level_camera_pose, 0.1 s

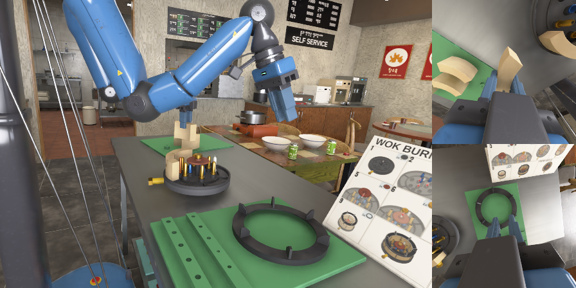R 169 81 581, 40 91 -4, 41 -22 -89, 22. L -122 231 1117, -1 100 0, -45 0 -89, 31. Base. Camera 1226, 2 27 96, 100 -7 0
R542520395540591496541478411022 L469558529499600500455500411031 B500500500

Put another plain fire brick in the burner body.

R542520395540591497541479411022 L479555517500600500464500407000
